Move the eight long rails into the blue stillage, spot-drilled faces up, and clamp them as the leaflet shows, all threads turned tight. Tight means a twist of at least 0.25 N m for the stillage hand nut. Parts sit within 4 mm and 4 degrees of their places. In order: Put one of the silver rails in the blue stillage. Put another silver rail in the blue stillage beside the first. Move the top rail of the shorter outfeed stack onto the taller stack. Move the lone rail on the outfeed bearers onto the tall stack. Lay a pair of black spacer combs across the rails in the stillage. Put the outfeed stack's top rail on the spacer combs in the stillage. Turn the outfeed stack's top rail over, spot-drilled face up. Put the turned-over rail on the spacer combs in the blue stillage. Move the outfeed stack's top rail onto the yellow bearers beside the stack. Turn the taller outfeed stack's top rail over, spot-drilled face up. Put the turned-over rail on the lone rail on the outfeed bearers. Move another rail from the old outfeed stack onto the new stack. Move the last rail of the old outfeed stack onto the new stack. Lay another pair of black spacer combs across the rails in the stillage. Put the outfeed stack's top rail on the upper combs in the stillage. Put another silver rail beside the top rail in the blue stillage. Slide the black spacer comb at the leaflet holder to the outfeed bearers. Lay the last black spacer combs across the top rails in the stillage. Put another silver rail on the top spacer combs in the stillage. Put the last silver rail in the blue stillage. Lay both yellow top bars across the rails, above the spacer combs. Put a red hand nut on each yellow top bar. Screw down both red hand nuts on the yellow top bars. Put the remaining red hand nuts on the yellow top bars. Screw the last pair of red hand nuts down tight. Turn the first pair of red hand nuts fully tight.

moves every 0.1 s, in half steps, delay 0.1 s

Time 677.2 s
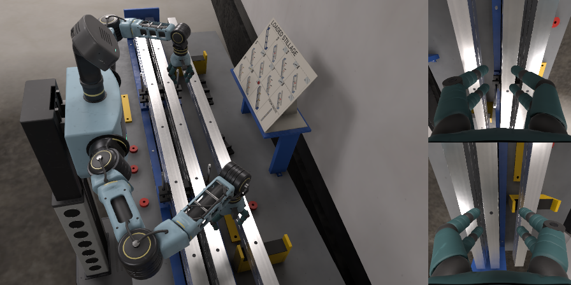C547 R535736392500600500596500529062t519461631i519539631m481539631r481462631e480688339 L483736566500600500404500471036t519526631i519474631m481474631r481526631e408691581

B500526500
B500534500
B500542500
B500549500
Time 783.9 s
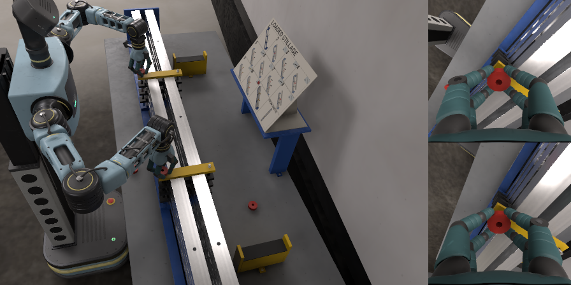C547 R479746442500600500579500562014t519484630i519514631m481514631r481485630e437689378 L435746586500600500569500572015t519514630i519483630m481485630r481513630e365696616

R494502502502646499500 L496500501502624499500i502518492m503516493r503486494
R494500502502646499500e500496500 L496502501502624499500i503518492m503516493r503486494e502496501
R494500502500644500500 L497502503500626500500i503518492m503516493r503486494
R496500501500644500500 L497500503500604500500i503518492m503516493r503486494
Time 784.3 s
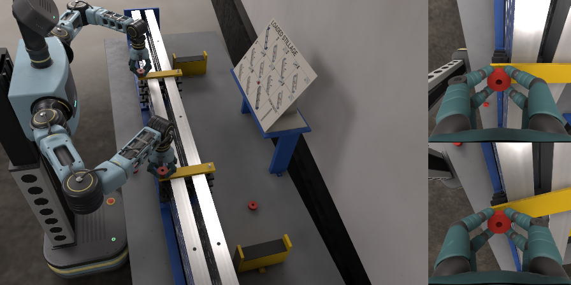C547 R479746442501600500599500484014t519484630i519515631m481514631r481485630e436689378 L435746586500600500600500510015t519514630i519483630m481485630r481513630e365696616

R496502501500644500500 L497500503500566500500i503518492m503516493r503486494
R497502503500644500500 Li503518492m503516493r503486494
R497502503502644499500 Li503518492m503516493r503486494
R497500503502644499500 Li503518492m503516493r503486494
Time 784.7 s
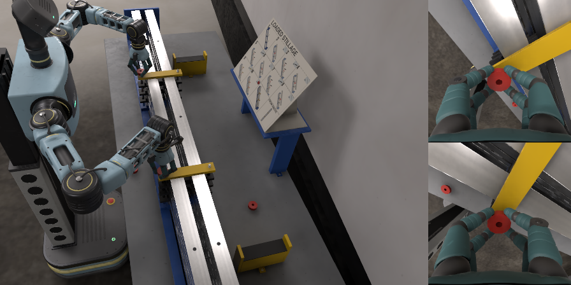C547 R479747442500600500556500417014t520484630i519514631m481514631r481485630e437689378 L435746585500600500596500472014t519514630i519483630m481485630r481513630e365696616

R497500503502644499500e501496502 Li503518492m503516493r503486494
R497502503500620500500 Li503518492m503516493r503486494
R497500503500576500500 Li503518492m503516493r503486494
R499500502500536500500 Li503518492m503516493r503486494
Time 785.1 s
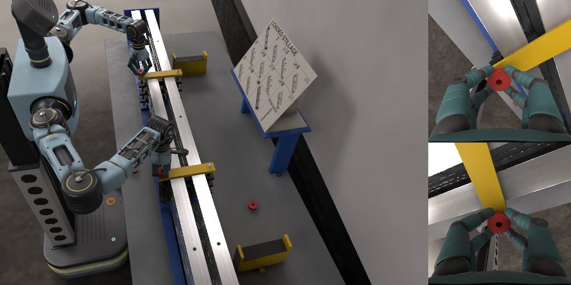C547 R478747442500600500484500401014t520484630i519514631m481514630r481485630e436689378 L435746585500600500596500472014t519514630i519483630m481485630r481513630e365695616

Li503518492m503516493r503486494
Li503518492m503516493r503486494
Li503518492m503516493r503486494
Rt499507497i500486494m500487494r500513495 Lt499491496i502514495m502512495r502489496
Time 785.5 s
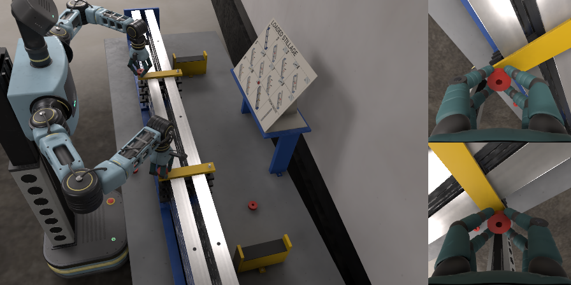C547 R478747442500600500474500403016t520483630i519516631m481515631r481483630e437689378 L435746585500600500596500472017t519515630i519483630m481485630r481514630e365695616

Rt500502499i500495498m500495498r500504498 Lt500497499i501505499m501504499r501496499
Rt500499500i500501500m500501500r500499500 Lt500501500i500499500m500499500r500501500
Rt500497500i500503500m500503500r500497500 Lt500503500i500497500m500497500r500503500
Rt500495500i500505500m500505500r500495500 Lt499505500i500495500m500495500r500505500
Rt499491501i500511500m500511500r500491501 Lt499510500i500490500m500490500r500511500
Rt499494501i500511500m500512500r500492501 Lt499510500i500492500m500489500r500512500
Ri500507500m500507500r500495501 Lt500506500i500496500m500493500r500508500
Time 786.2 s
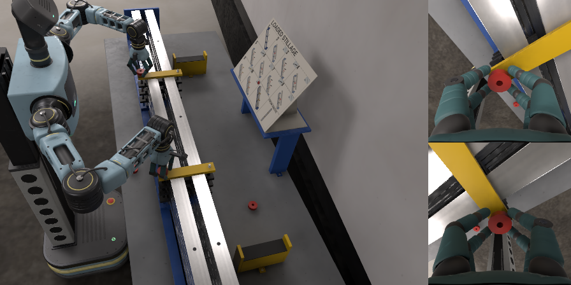C547 R479747442500600500475500403033t519475630i519525631m481524631r481476631e437689378 L435747586500600500596500472034t518525631i519474631m481476631r481524631e365695616

R496498499500492500500i500502500m500502500 L498498499500492500500m500498500r500502500
R498494499500456500500i500499500 L498496499500456500500
R498490499500414500500 L498492499500416500500
R498492499500384500500 L498492501500384500500
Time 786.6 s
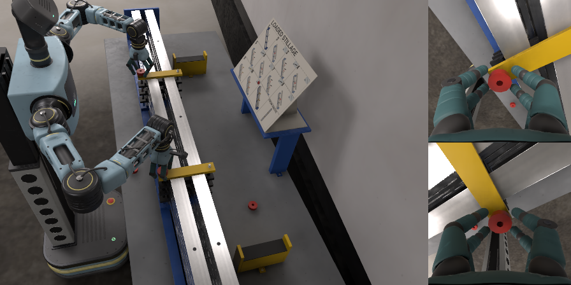C547 R478746442500600500494500400036t519475631i519527631m481527631r481474631e437689378 L435746586500600500600500492037t519527631i519473630m481473631r481527631e365695616

R498494499500370500500 L498494501500370500500
R498498499500366500500 L498498501500366500500
R498498501500364500500e501496502 L498500499500364500500e502502501
R498500499500364500500 L498500499500364500500
